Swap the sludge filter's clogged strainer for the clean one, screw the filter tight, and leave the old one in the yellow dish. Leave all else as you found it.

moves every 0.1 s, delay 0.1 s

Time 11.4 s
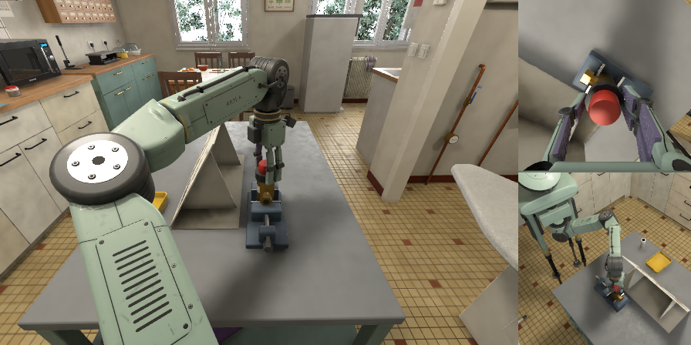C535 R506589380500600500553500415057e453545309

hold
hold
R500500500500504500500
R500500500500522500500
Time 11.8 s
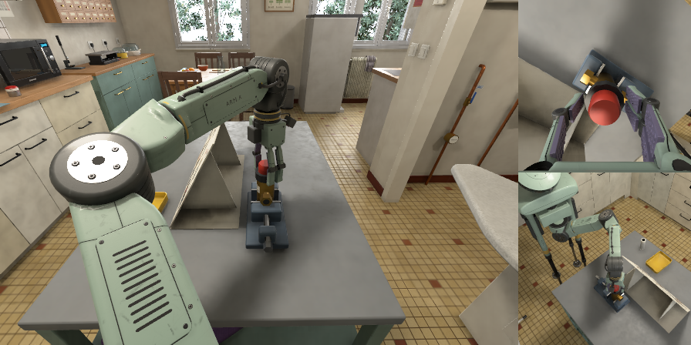C535 R506588380500600500553500415068e453545309

R500500500500541500500e497509502
R500500500500552500500
R500500500500554500500e498511504
R500500500500554500500
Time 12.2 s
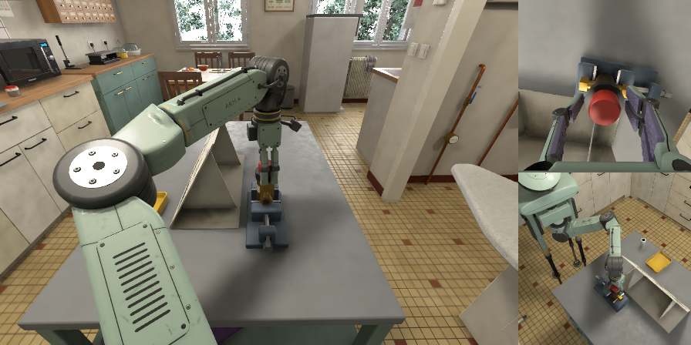C535 R506588380500600500497500400068e453550310

R500500500500553500500e499510504
R500500500500554500500
R500500500500553500500e499509504
R500500500500555500500
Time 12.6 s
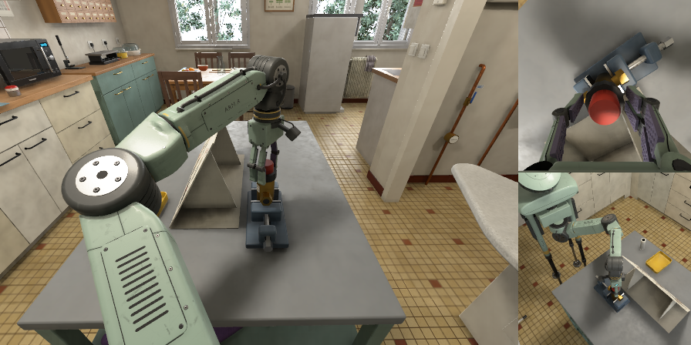C535 R506588380500600500428500430068e452554312

R500500500500554501500e501507504
R500501500500554501500
R500500500500553500500e500498499
R500500500500554500500e500495498
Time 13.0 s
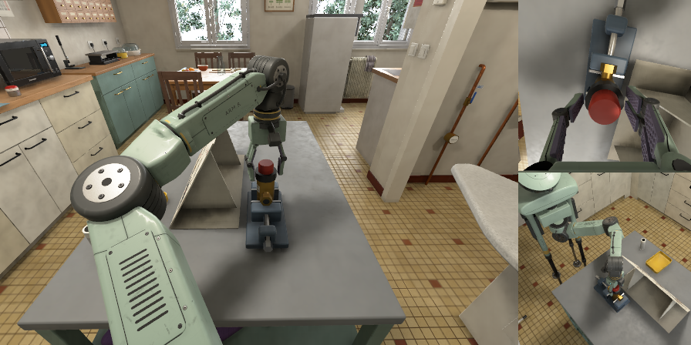C535 R506588380500600500400500501068e452556313

R500499500500554500500
R500501500500554500500e500504502
R500501500500554500500e500495498
R500499500500553501500
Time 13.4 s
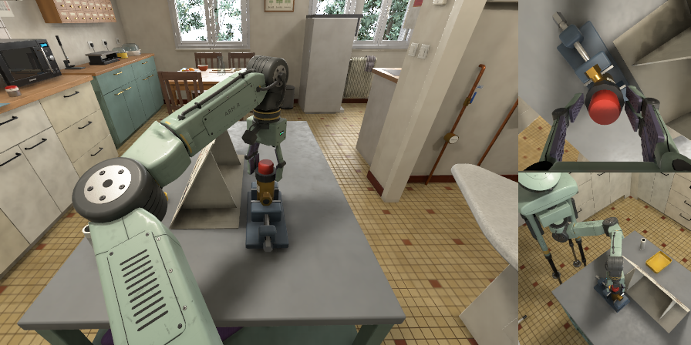C535 R506588380500600500430500571068e452556313

R500499500500554501500e500504501
R500501500500554500500e499499499
R500500500500554500500e499494497
R500499499500553500500
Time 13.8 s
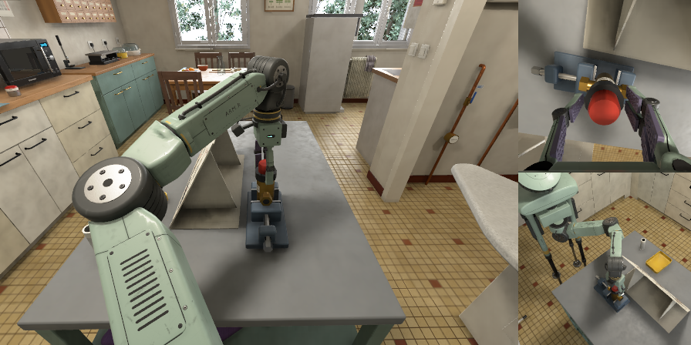C535 R506588380500600500501500600068e452555313

R500500500500553500500e500506502
R500501500500554500500e500501500
R500500500500553500500e501493498
R500499500500554500500
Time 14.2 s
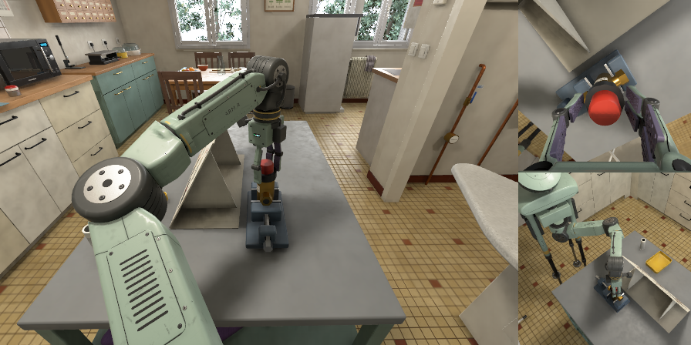C535 R506588380500600500571500571068e452555313

R500500500500553500500e500505502
R500501500500553500500e499497498
R500500500501550500500e499494497
R500499500501532500500
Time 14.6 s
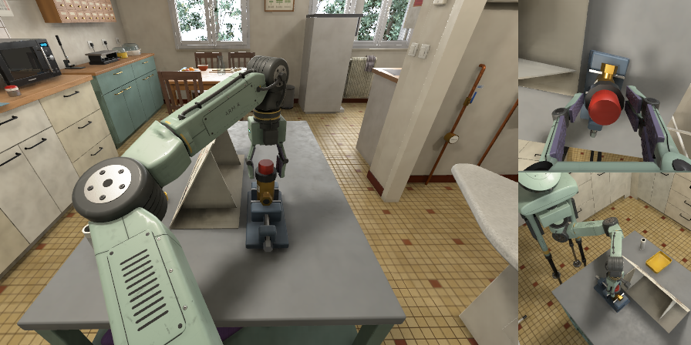C535 R506588380500600500600500501068e452555313

R500501501500512500500
hold
R500500500
hold
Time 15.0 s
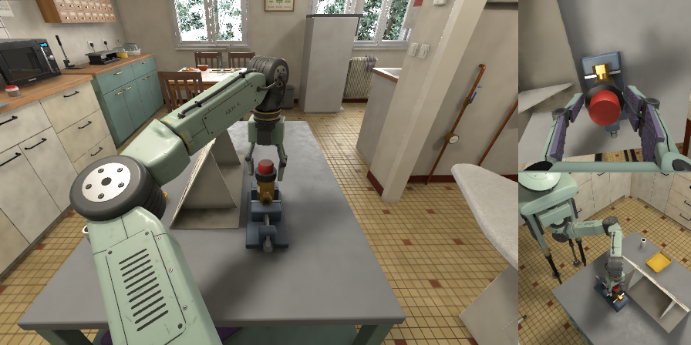C535 R506588380500600500598500482068e452556313

R500500500500500500478
hold
hold
hold
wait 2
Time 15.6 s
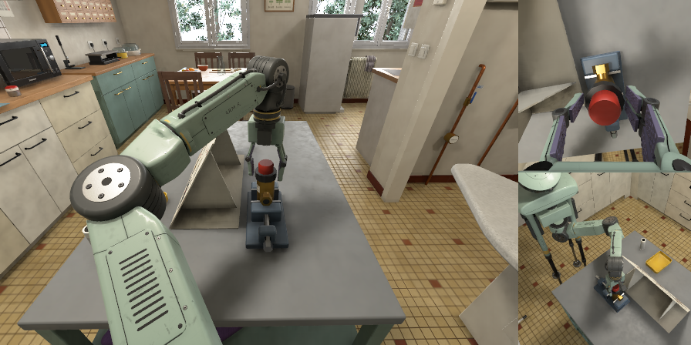C535 R506588380500600500598500482064e452556313

hold
hold
hold
hold
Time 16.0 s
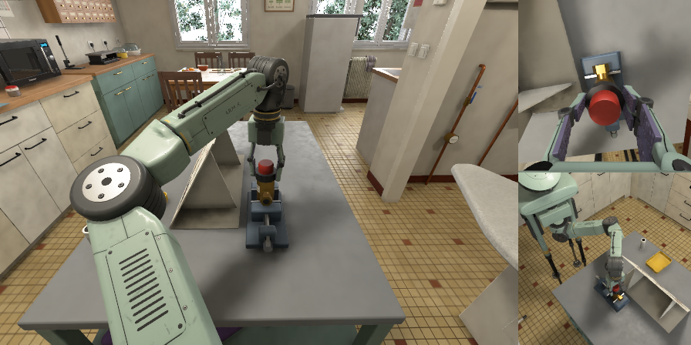C535 R506588380500600500598500482057e452556313

hold
hold
R500500500500488500500
R500500500500467500500e500493497
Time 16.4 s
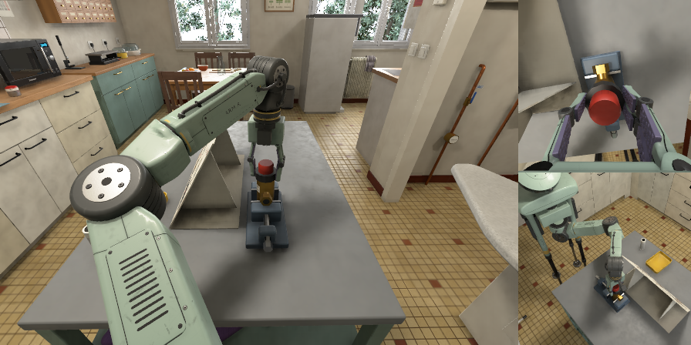C535 R506588380500600500599500488057e452556313

R500500500500452500500
R500500500500448500500e501488495
R500500500500447500500
R500500500500446500500e501489495
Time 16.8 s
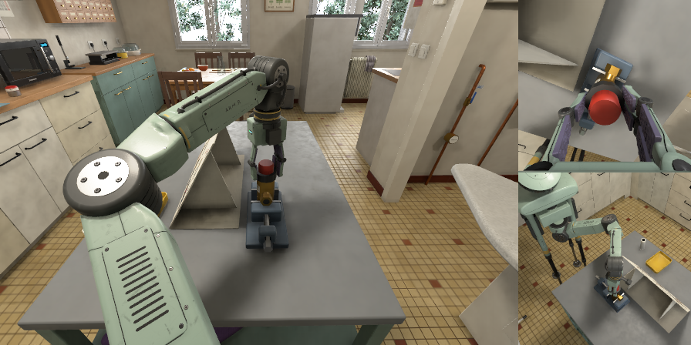C535 R506588380500600500583500556057e452551311

R500499500500445500500
R500499500500447500500e502488494
R500499500500446500500
R500499500500446500500e500496498
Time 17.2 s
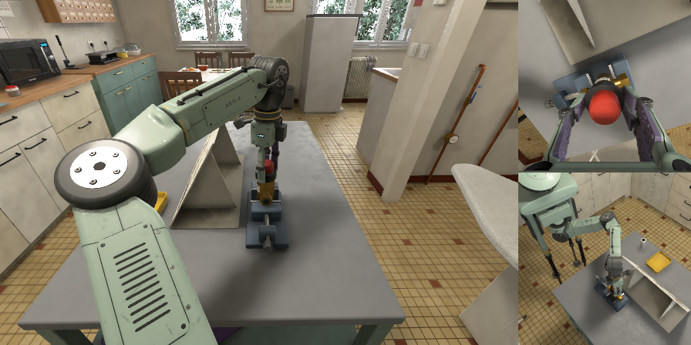C535 R506588380500600500519500598057e453547309

R500499500500446500500
R500499500500446500500
R500499500500446500500e500500499
R500499500500445500500
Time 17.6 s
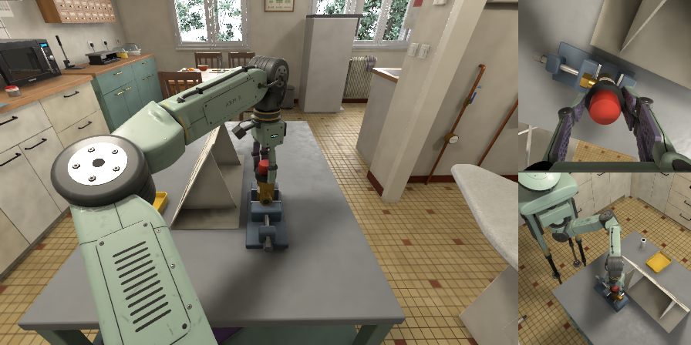C535 R506588380500600500445500584057e453546309

R500499500500445500500
R500499500501445500500e499502500
R500499500501446500500
R500499500500446500500e499503501
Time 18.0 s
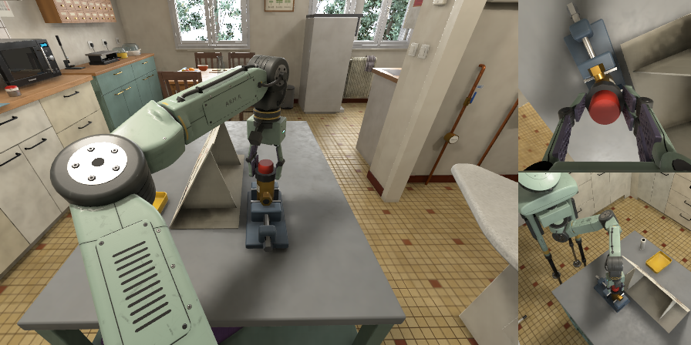C535 R506588380500600500402500520057e453546309

R500499500500446500500
R500499500500445500500
R499499500500445500500e500500500
R499499500500447500500
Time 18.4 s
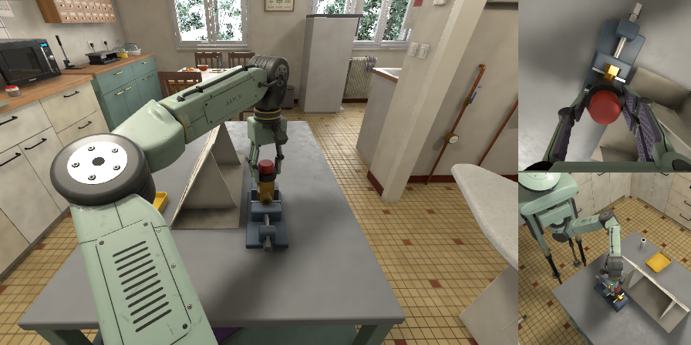C535 R506588380500600500417500445057e453546309

R499499500500447500500
R500499500500446500500e499502500
R499499500500446500500
R499499500500447500500e500500500
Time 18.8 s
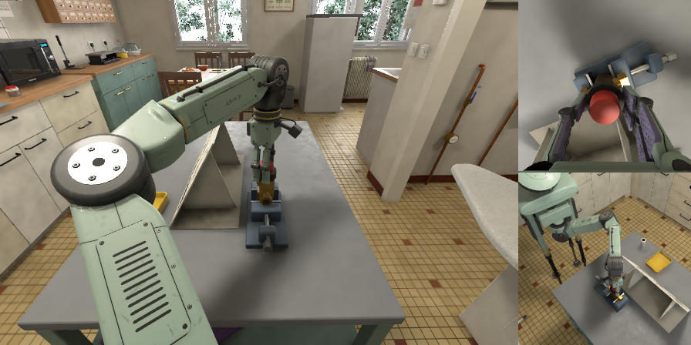C535 R506588380500600500479500402057e453546309

R499499500500446500500e499501500
R499499500500447500500
R499499500500458500500
R499499500500477500500
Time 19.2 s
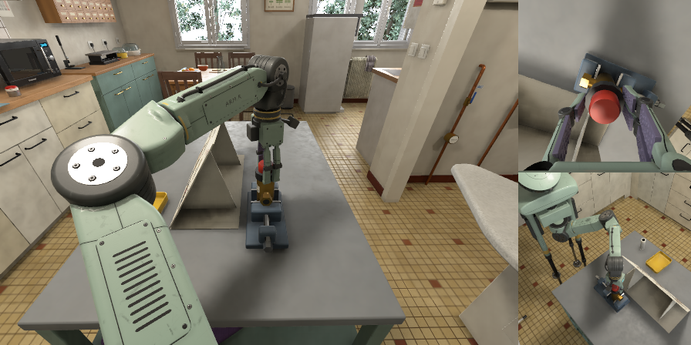C535 R506588380500600500548500412057e453545309

hold
hold
hold
R500500500500501500511
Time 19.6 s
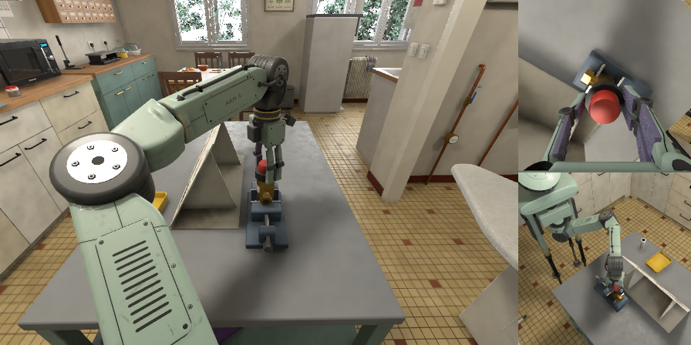C535 R506588380500600500554500416057e453545309

hold
hold
R500500500
R500500500500511500500
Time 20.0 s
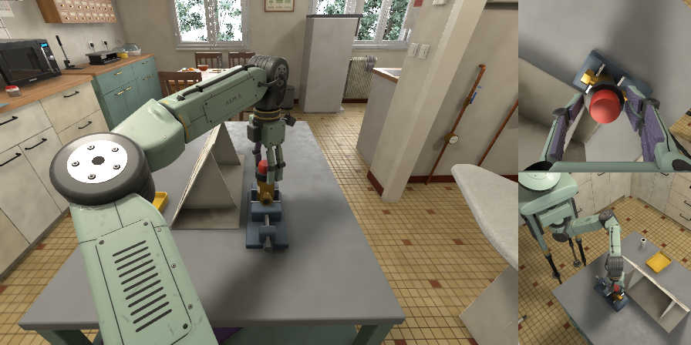C535 R506588380500600500553500415068e453545309

R500500500500532500500e499505502
R500500500500548500500
R500500500500554500500
R500500500500554500500e498511504
